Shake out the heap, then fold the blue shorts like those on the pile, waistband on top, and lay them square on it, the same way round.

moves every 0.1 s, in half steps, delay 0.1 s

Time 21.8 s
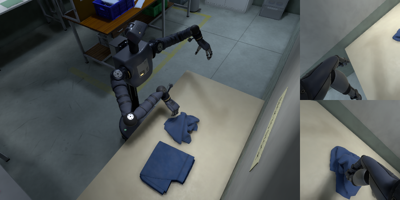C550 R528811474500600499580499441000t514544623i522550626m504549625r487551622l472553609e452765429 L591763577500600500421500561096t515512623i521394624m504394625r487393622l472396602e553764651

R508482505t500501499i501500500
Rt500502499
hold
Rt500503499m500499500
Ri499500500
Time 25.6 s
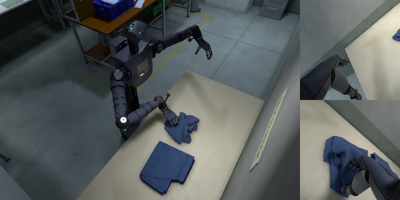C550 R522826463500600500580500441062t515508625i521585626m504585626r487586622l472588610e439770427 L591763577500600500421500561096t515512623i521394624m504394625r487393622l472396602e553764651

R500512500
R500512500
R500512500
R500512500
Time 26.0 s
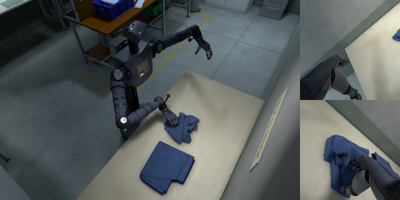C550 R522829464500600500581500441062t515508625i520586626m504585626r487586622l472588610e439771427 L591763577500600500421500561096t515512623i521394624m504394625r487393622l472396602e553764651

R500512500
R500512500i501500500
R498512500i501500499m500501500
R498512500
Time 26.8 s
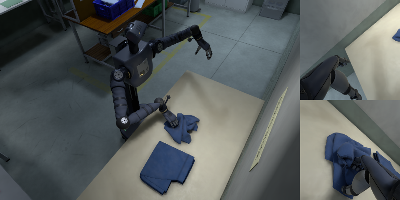C550 R522833464501600499580499441063t515508625i521586624m504585625r488586622l473588610e439773428 L591763577500600500421500561096t515512623i521394624m504394625r487393622l472396602e553764651

R500500498500500500500i501499501
R498498500502500502500
hold
hold
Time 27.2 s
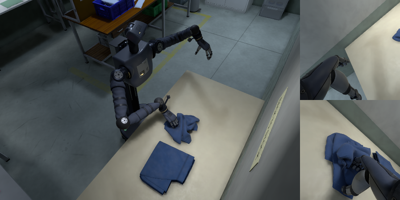C550 R522832464501600499580499441063t515508625i521585625m504585625r488586622l473588610e439773428 L591763577500600500421500561096t515512623i521394624m504394625r487393622l472396602e553764651

hold
Rr500500499
hold
R498504500502500502500i500499501m501501500
hold
R498504500i500499500r500500501l500501500
R498506500t500503500i500498500m500499500r500494501l500494500
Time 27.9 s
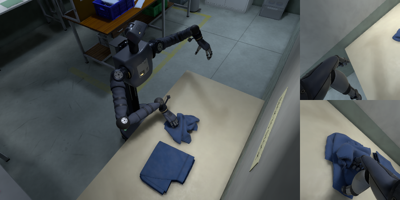C550 R522832464500600499580499441063t515508625i521585626m504586625r488586621l473588610e439773428 L591763577500600500421500561096t515512623i521394624m504394625r487393622l472396602e553764651

Rt501509500i500496500m499497500
R498506500t501516499i499492500m499495500
Rt501524496i499486498m500492499r500497500l499498499
Rt501521496i500485498m500490499r500494500l500495500
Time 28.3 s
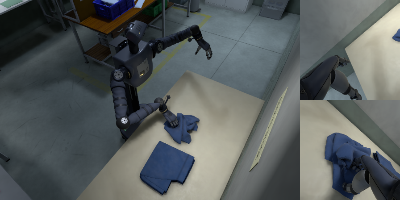C550 R523832464501600499580499441047t516520624i521581626m504582625r488581622l473582610e439773428 L591763577500600500421500561096t515512623i521394624m504394625r487393622l472396602e553764651

R498508500t500511497i500488498m500490499r500491500l500492500
Rt500501500i500493500m500493500r500490500l500491500
Rt499495501m500495500r500492500l500491500
Rt499494502i500498500r500494500
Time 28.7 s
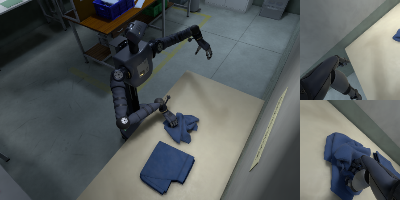C550 R523833463500600499580499441021t516534621i520570624m504572624r488572622l473574609e439773428 L591763577500600500421500561096t515512623i521394624m504394625r487393622l472396602e553764651

R496508502t499494502i500499500m500498501r500496500l500496500
hold
Rt500495501i501502501m500502501r499503500l499503500
Rt500491501i501506501m500506500r499509500l500509500
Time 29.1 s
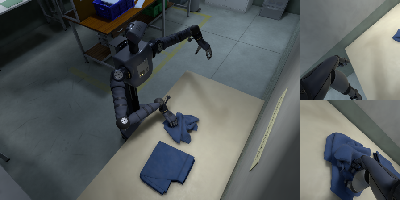C550 R523833463501600499580499441027t515528623i520569625m504569625r488566622l473568609e439773428 L591763577500600500421500561096t515512623i521394624m504394625r487393622l472396602e553764651

Rt500490501i500508501m500508500r500510500l500511500
Ri500508500m500507500r500510500l500508500
Rt500496500i500507500m500505500r500508500
R500506498i501506501m500504501r500506500l500502500
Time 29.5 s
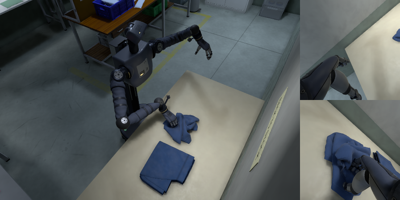C550 R522833464501600499580499441044t515517625i520575625m504577625r488577622l473579609e439773428 L591763577500600500421500561096t515512623i521394624m504394625r487393622l472396602e553764651

Ri501505501
Rt500502500i501502501r500497500l500496500
Rt500509499i500497500m500498500r500494500l500495500
Rt501515498i500493499m500496499r500494500
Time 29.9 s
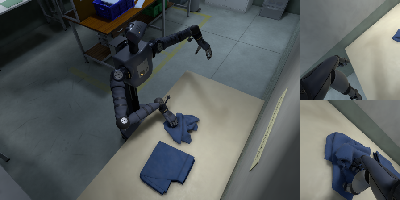C550 R522833464501600499580499441046t515518624i521578625m504579625r488578621l473578609e439773428 L591763577500600500421500561096t515512623i521394624m504394625r487393622l472396602e553764651

Rt501518496i500490498m500495499l500498500
Rt501518495i500489498m500494499r500497500l500497500
Rt501511497i500491499m500495500r500496500l500496500
Rt500502500i500495500r500496500l500496500
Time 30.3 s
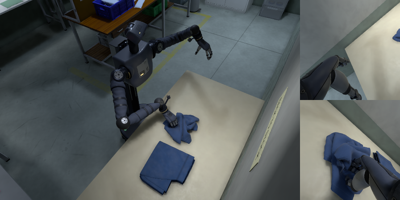C550 R523833463501600499580499441021t516536621i521571624m504573624r488572621l473574609e439773428 L591763577500600500421500561096t515512623i521394624m504394625r487393622l472396602e553764651

R498508500t500496502r500496500l500496500
Rt499493503i500499501r500496500l500496500
R496508502t499493503i500500501
hold
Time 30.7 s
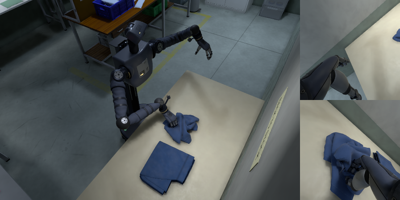C550 R523833463501600499580499441019t516535622i521567625m504570624r488567621l473568609e439773428 L591763577500600500421500561096t515512623i521394624m504394625r487393622l472396602e553764651

Rt500495501i500501500m500500501r500501500l499501500
Rt500494501i500499500m500497501l500502500
R498506500l500502500
Rt500500501i500497500m500495500r500498500l500498500
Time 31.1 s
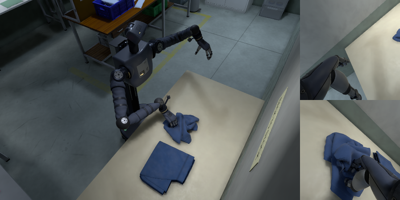C550 R523833463501600499580499441025t515528624i521568625m504569625r488567621l473569609e439773428 L591763577500600500421500561096t515512623i521394624m504394625r487393622l472396602e553764651

Rt500506499i500498500m500499500r500497500l500496500
Rt501518495i500493498m500496498r500496500
Rt502524492i500489497m500494498l500497500
Rt502523490i500487496m500493497
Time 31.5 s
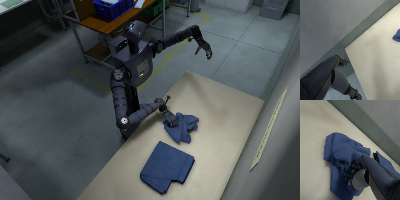C550 R523833463501600499580499441017t516534623i521566625m504567625r488565621l473566610e439773428 L591763577500600500421500561096t515512623i521394624m504394625r487393622l472396602e553764651

Rt502516493i500488497m500494499r500498500l500498500
R496508502t502511495i500490497r500498500l500498500
Rt501509496
Rt501508497i500492498r500498500l500498500
R498510502t500504499i500493499r500498500l500498500
Rt501508497i499491498
Rt501510496i499491497m500495499r500498500l500498500
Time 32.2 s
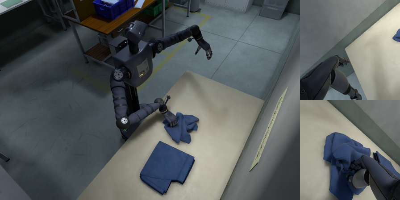C550 R523833463501600499580499440001t516545620i521560624m504562624r488560621l473561609e439773428 L591763577500600500421500561096t515512623i521394624m504394625r487393622l472396602e553764651

R496508502t502516493i499488496m500494498
Rt502518491i500486495m500493498
Rt503519491r500498500
Ri500485494m501492497l499499500
hold
R498508502t502519490r500498500l500499500
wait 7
Ri499484494
hold
hold
hold
Rm500491497
R500500500500500500500
hold
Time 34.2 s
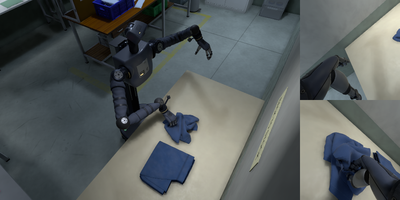C550 R523833463501600499580499441000t516546621i521561625m505561625r488557622l473559609e439773428 L591763577500600500421500561096t515512623i521394624m504394625r487393622l472396602e553764651

R498500502502500502500t502520490l500499500
R498494502
R500486502502500502500r500499500
R502482502
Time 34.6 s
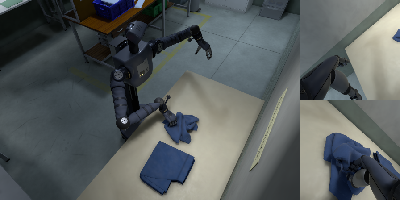C550 R522832464500600500580500441000t517546621i521561625m504561625r488557622l473558609e439773428 L591763577500600500421500561096t515512623i521394624m504394625r487393622l472396602e553764652

R502478502i499483494m500491496r500499500
R506470504
R511460507498496496500
R517452511t502521489m500491496r500499500l500499500
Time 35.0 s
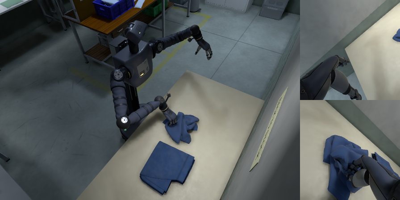C550 R523827464500600500580500440000t517546621i521560625m504560625r488556622l473558609e440771428 L591763577500600500421500561096t515512623i521394624m504394625r487393622l472396602e553764652

R521446514496496496500
R525442518496494496500
R525440518496494496500
R527436518498496496500i499483493
